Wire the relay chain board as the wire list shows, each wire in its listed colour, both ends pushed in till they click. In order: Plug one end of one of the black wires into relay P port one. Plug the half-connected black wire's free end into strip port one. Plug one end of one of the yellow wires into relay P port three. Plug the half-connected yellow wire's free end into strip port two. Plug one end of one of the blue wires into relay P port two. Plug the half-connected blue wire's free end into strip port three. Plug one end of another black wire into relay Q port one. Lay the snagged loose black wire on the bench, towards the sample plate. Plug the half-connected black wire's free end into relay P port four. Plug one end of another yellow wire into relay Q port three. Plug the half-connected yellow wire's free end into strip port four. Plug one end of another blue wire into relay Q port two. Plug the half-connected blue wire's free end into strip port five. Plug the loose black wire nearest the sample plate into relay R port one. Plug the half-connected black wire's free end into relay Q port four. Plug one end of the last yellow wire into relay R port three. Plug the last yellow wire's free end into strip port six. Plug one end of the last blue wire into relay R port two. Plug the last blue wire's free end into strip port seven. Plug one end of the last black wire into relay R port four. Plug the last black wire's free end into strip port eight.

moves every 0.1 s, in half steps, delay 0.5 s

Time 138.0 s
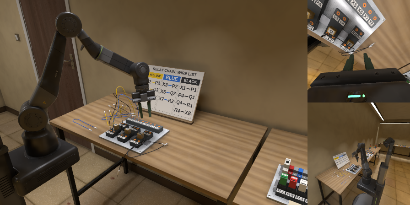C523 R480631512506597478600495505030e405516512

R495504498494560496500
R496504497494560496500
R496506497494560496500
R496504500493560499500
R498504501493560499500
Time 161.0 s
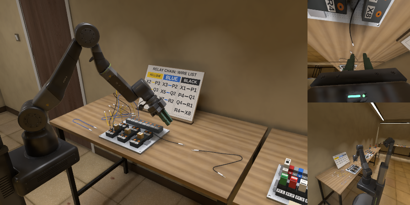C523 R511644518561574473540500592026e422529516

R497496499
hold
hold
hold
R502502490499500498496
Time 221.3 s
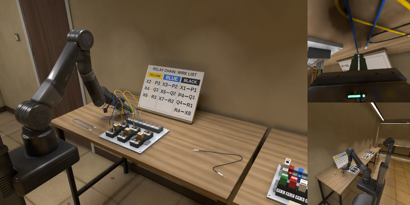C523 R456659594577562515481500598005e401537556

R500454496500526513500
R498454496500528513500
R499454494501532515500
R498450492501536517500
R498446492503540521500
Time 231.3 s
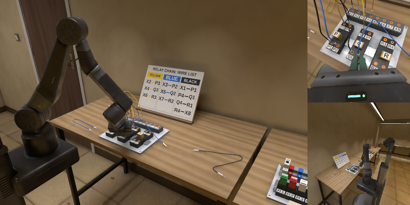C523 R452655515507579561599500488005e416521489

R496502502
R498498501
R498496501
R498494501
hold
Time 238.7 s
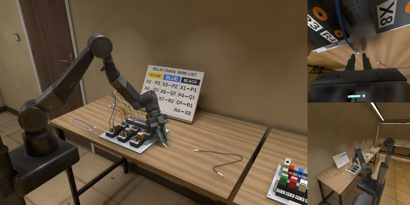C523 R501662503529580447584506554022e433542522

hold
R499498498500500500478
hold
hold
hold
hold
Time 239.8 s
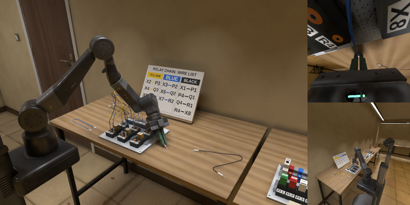C523 R502665502529580447584506554005e434543522

R498470501
R500484500
R497496499
hold
hold
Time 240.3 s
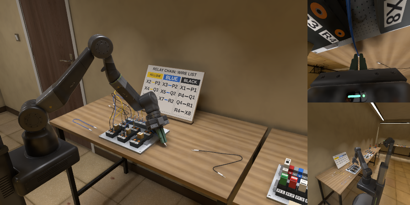C523 R501660502529580447584506554005e431540521

hold
R494474507503500501500
R490450516506498504500
R486436527518494509500
R482436533531492519500
R478442542536490525500
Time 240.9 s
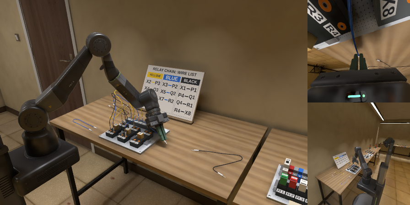C523 R501658502529580447584506554005e431539521

R476452547539488526500
R473464555541486529500
R471472560542486533500
R468484564541486536500
R466492565541486536500
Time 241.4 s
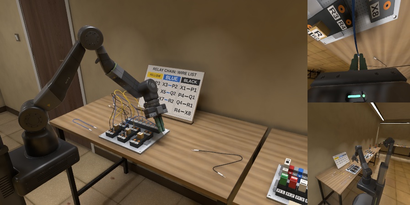C523 R498645508523590462580504559005e420527517

R465498567540486538500
R465504570539486541500
R460512574538488542500
R458520575535488541500
R460530570526490532500
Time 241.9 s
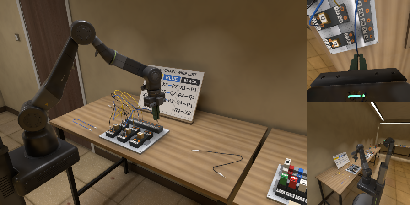C523 R491638524497600500571502570005e419525514

R467540557517494523500
R477544535510498511500
R489540514
R495524503
hold
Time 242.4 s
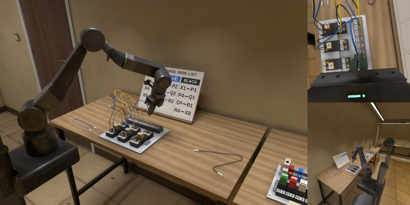C523 R482640544461587530561500579005e430536516

hold
hold
hold
R498504501
R497508499
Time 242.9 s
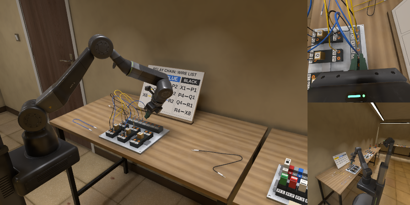C523 R479650551455582535560499580005e433541519

R497510499
R497508499
R497508499
R497508499
hold
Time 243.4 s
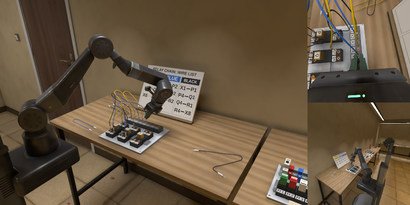C523 R479650551455582534560500580005e434542519

R498502501500500500500
hold
hold
hold
R498506501
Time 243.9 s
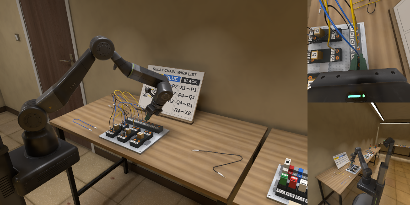C523 R479653551455582534560500580005e435543520

R497512499
R498514501
R498518501
R496516502
R496514502
R496516502
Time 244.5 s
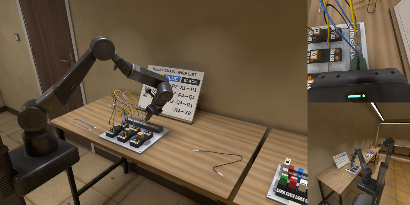C523 R479653551454582534560500580005e435544520

hold
hold
R496508502
R496502502
R496498502
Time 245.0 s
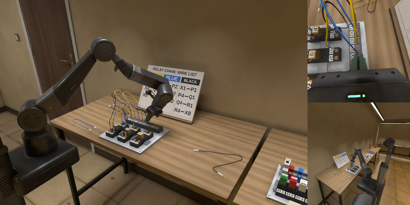C523 R479655551454581535560499580005e436545520

R496496502
R498494501
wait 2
R497496499500500500510
R497498499
hold
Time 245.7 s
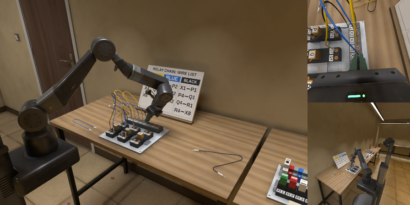C523 R479655551455582534560500580005e435544520

hold
hold
hold
R498500501
hold
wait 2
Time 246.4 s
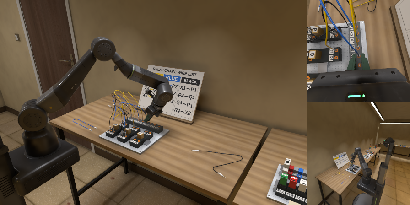C523 R479655551455582534560500580015e435544520

R504476494
R515452489
R536430483497502495500
R557420480492504488511
R581422475484506481500
R598434469479506475500
R599454447477508471500
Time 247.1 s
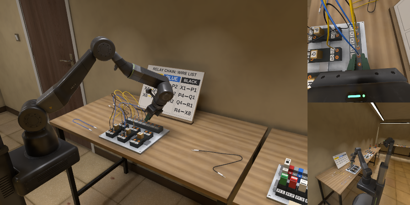C523 R480650550455582534560500580015e434543519

R591470421474510468500
R579484401471510467500
R568494392469510466500
R560502388467510463500
R555504383465510463500
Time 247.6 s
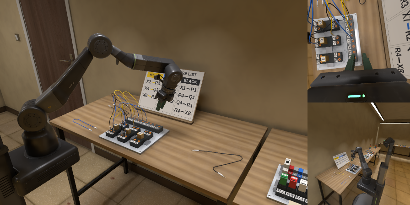C523 R503632541472593523564500577026e433540516

R554504381463510464500
R555504383461512465500
R554504386461512465500
R554506386462510467500
R553510384463508469500
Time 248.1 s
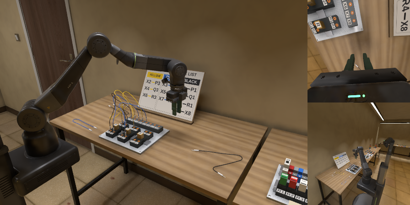C523 R522630512504600496572500570026e433538510

R554516386464508471500
R550530390466508474500
R547546398469508477500
R539560415475506481500
R531566434480504485500
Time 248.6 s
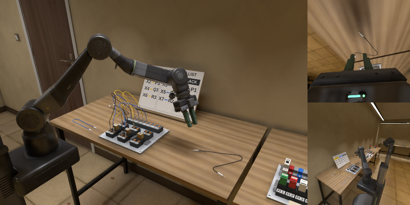C523 R537632481531587461578500562026e437541504

R520564453487502491500
R511554468493502494500
R503530483
hold
hold
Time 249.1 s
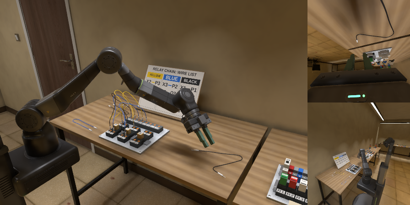C523 R550644456542567439583500556026e448556496

hold
R508518485500496500493
R518536472501494502500
R519546466503494501500
R516540473502494499500
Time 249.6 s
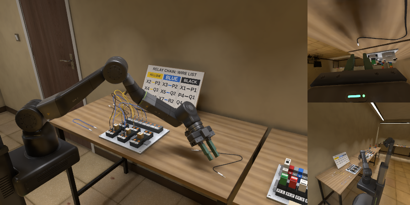C523 R552652452543564437583500556026e452562493

R508534480
R504526489500498500500
R501518497500498500500
R499510498
R497502499
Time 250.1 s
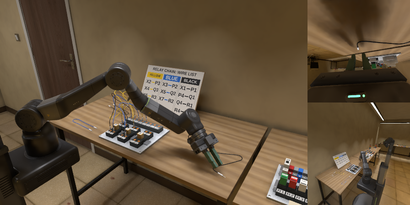C523 R556661446545565439581500559019e455570489

hold
hold
R497500499500500500482
hold
hold
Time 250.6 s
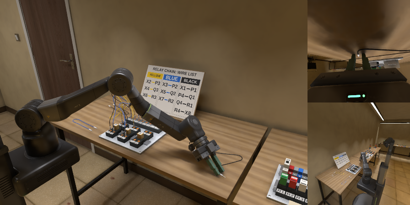C523 R557665445546565440580500560019e457574488

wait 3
R497496499
R497488499
R497476499
R496464502
R496468502
R498482501
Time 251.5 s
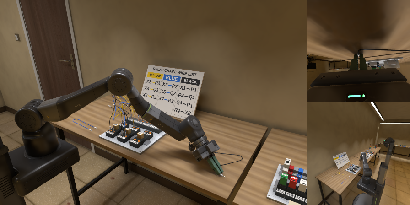C523 R557665445546565440580500560005e457574488

hold
R497498499
hold
R494484501
R491460504501500497500
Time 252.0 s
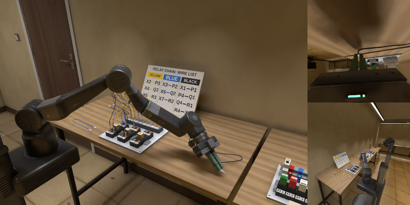C523 R557659445546565440580500560005e455570488

R486432507505506496500
R480410509512520492500
R475396512521532488500
R474388510529538486500
R472390511534540488500
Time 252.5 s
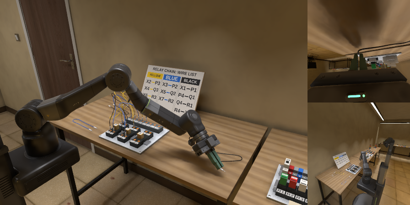C523 R556656445546565440580499560005e454567488

R473396513537540489500
R471404514540538490500
R467410515543534493500
R462412518547530496500
R458414524549526497500
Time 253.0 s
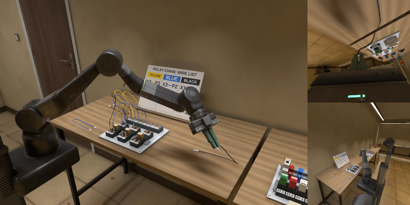C523 R550629448537573443592480534005e445550491

R452416529553522499500
R443420534555518503500
R434426542554512507500
R422434550553506513500
R426470549549502519500
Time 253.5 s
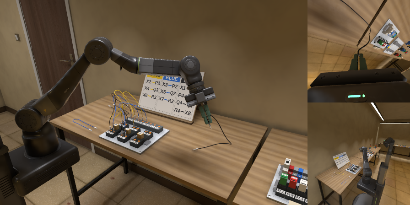C523 R542605453528590467595469494005e436538489

R442528536543502526500
R461578525535500523500
R469604519525500510500
R460606523517500499500
R447602532517500494500
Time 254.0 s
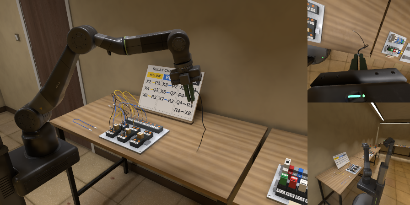C523 R524588465518598511595486472005e424527483

R433594541519500493500
R421584548521500492500
R411570555523500493500
R405560561523500493500
R402554564522500494500
